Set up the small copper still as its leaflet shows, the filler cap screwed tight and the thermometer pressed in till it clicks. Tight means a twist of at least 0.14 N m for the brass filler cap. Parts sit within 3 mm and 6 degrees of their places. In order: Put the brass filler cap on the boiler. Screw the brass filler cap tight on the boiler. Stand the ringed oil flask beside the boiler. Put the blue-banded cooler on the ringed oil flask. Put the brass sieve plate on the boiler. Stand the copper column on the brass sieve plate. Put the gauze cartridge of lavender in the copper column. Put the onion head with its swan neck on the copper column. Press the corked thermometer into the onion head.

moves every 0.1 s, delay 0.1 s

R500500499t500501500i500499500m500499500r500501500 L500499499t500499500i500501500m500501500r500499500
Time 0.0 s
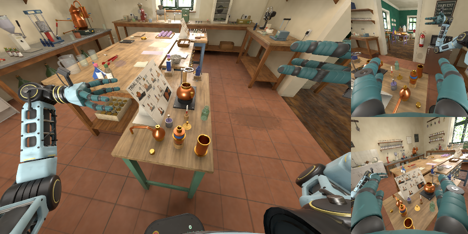C545 R562521317434507574575513565111t519434631i519566631m481566631r481434631e603593275 L440561342598507516517496401112t519566631i519434631m481434631r481566631e403594268 E490545

R497503503499500499500t500512500i500488500m500488500r500512500 L494501496498497501500t500488500i500512500m500512500r500488500
R492510509497500497500 L486504493496492503500
R484520519493500494500t500511500i500489500m500489500r500511500 L472510488491483505500t500489500i500511500m500511500r500489500
R476530530490501491500t500510499i500490499m500490499r500510499 L458515483487474508500t500489500i500511500m500511500r500489500
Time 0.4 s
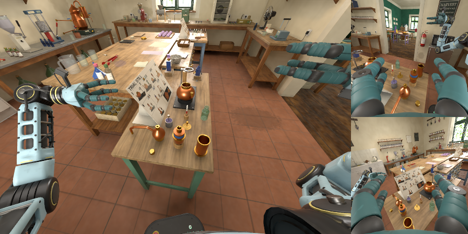C545 R561523319434509574575513565095t519445631i519556632m481556632r481444632e603594275 L437561341597509520521494402096t519555631i519444631m481444631r481556631e402595267 E490545

R469538537487501489500t500511500i500490500m500490500r500510500 L447519479483468510500t500489500i500511500m500511500r500489500
R464543541486501488500t500511500i500489500m500489500r500511500 L441521476481464511500t500489500i500511500m500511500r500489500e470508439
R461548539484501487500t500512500i500489500m500489500r500511500 L439522475480462512500t500489500i500511500m500511500r500489500e473503439
R458551535483501486500t500512500i500489500m500489500r500511500 L438522475480461512500t500489500i500511500m500511500r500489500
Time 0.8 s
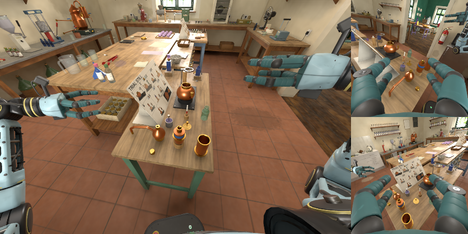C545 R551535331436526572576513563072t519457631i519545631m481545631r481455631e606592273 L422568336584524549553481418072t519543631i519455631m481455631r481545631e394599251 E490545

R454553527482501485500t500512500i500489500m500489500r500511500 L438522476480460512500t500489500i500511500m500511500r500489500
R451554517481501484500t500510500i500489500m500489500r500511500e521449510 L438522476479460512500t500490500i500511500m500511500r500489500
R449555507481501484500t500505500i500490500m500490500r500510500e514447519 L438522477479460513500t500495500i500506500m500506500r500494500
R449556498481502484500t500504500i500495500m500495500r500505500e497462533 L438522477479460513500t500496500i500505500m500505500r500495500
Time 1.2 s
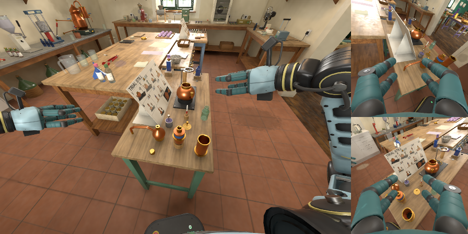C545 R537551339442549565579513560046t519470631i519533632m481533632r481467631e612581274 L402575329553546571584475452048t519531631i519467632m481467632r481533632e387598234 E490545

R450555492481502484500t500501500e477484547 L438523478479460513500t500496499i500505499m500505499r500495499e488485473
R448553488481501484500t500506498i500493498m500493498r500507498 L438523478479460513500t500491498i500512497m500512497r500488497e488483479
R446552485482501484500t500501499i500498499m500498499r500502499 L438523479479460513500t500497499i500505499m500505499r500495499e488481486
R445551484482500484500t500500501i500498500m500498500r500502500 L438523479479460512500t500502500i500500501m500500501r500501500
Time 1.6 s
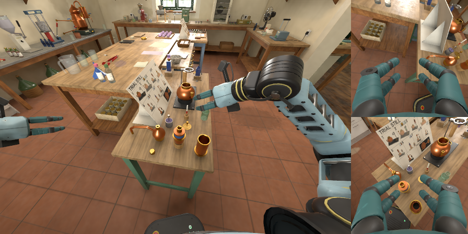C545 R521569337453570554582512556037t519474630i519527631m481527631r481473631e608573286 L382583323515567573598482496033t519524630i519474630m481474630r481525630e383594224 E490545

R445550483482500484500t500498501 L443520480481463511500t500505501i500496501m500496501r500504501
R445550483482500484500e437505541 L452517483483468510500
R445550483482500484500e438497536 L466512487488477508500
R445551483482501484500e441491531 L480507492
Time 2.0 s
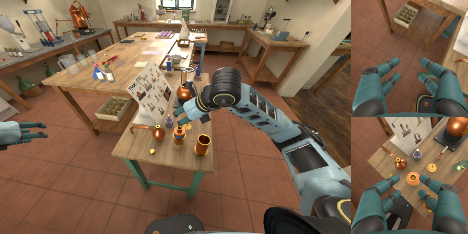C545 R505585332467586538584508554037t519473631i519527631m481527631r481473631e590577301 L364590317482580557593495535039t519528631i519472631m481472631r481528631e379587221 E490545

R446552484482501484500e441488526
R446552484482501485500e439489521
R446552485482501485500
R446552485482501486500
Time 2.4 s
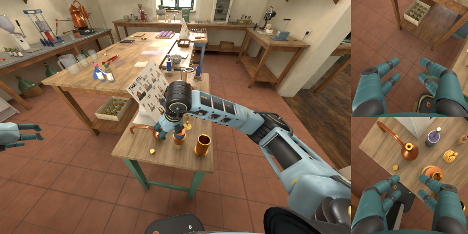C545 R488601327484597520586504552037t519473631i519527631m481527631r481473631e571574310 L361591315475582552590500543040t519528631i519472631m481472631r481528631e378584220 E490545

R451554487484501487500
R459558489486501490500
R471557494491500493500
R482552499495500497500
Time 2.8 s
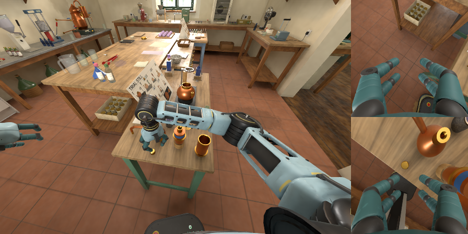C545 R473619323499600503586500550037t519473631i519527631m481527631r481473631e551576312 L361591315475582552590500543040t519528631i519472631m481472631r481528631e378584220 E490545

R491538503
R496523503
hold
hold
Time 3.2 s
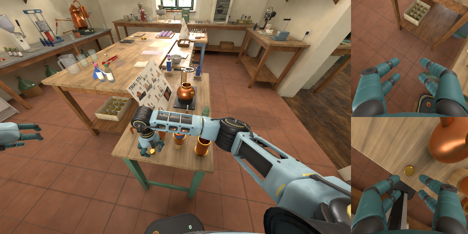C545 R470630324501600500586499550037t519473631i519527631m481527631r481473631e544579309 L361591315475582552590500543040t519528631i519472631m481472631r481528631e378584220 E490545

hold
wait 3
R502499499
L503499499
hold
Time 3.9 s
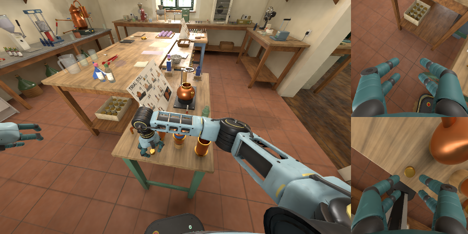C545 R470631324500600500586500550037t519473631i519527631m481527631r481473631e545580309 L361591315475582552590500543040t519528631i519472631m481472631r481528631e378584221 E490545

R502499499
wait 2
R501500499
R501505499
R502512499
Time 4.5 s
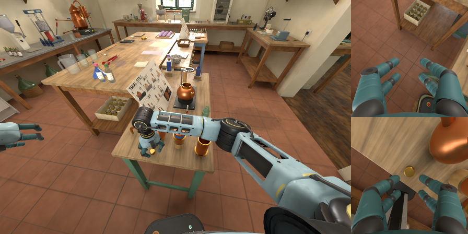C545 R470631324500600500586500550037t519473631i519527631m481527631r481473631e545580309 L361591315475582552590500543040t519528631i519472631m481472631r481528631e378584221 E490545

R502519499
R502524499499500501500t500505500i500495500m500495500r500505500
R501524499
R501522499t500505500i500495500m500495500r500505500
